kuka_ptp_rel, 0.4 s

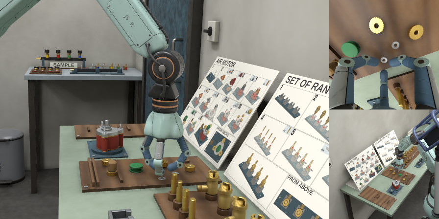R joints 23 36 98 5 39 28, 464 -211 19, 0 0 -100, 57 -82 0, 26, tips 0 -21 133, 18 10 132, -18 10 132. Torso joints 277. Base. Camera 225 -1052 364, 27 94 -22, 96 -26 4

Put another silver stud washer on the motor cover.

PTP_REL {A1 -0.13, A2 1.18, A3 0.36, A4 0.14, A5 -1.55, A6 -0.06}
